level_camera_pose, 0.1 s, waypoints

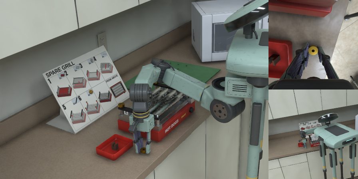R -25 871 1319, 0 100 0, 87 0 -49, 26. Base. Camera 894, -3 42 91, 100 7 0
R494718580500600500587500451026 B500500500

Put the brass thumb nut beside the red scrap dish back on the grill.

R494714580500600500587500451000
